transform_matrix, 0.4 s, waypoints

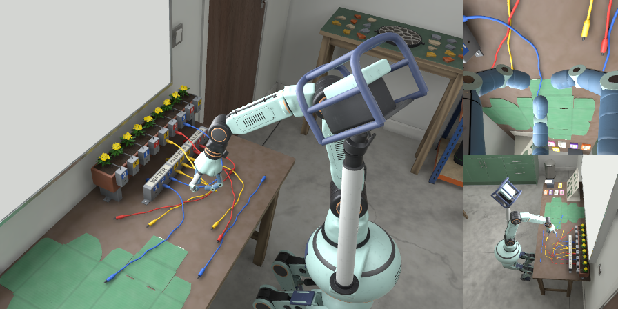R 432 161 159, 17 18 -97, -77 64 -1, 27, tips 0 -22 133, 19 11 133, -19 10 132. Base. Camera -55 1090 1228, 29 -70 -65, -89 -44 8
matrix: -0.620 -0.767 0.168 0.432 -0.745 0.642 0.181 0.161 -0.246 -0.014 -0.969 0.159; gripper: 0.027; thumb: 0.000 -0.022 0.133; index: 0.019 0.011 0.133; middle: -0.019 0.010 0.132
base: 0.000 0.000 0.000

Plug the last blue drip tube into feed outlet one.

matrix: -0.222 -0.974 0.041 0.345 -0.962 0.226 0.153 0.267 -0.158 -0.005 -0.987 0.108
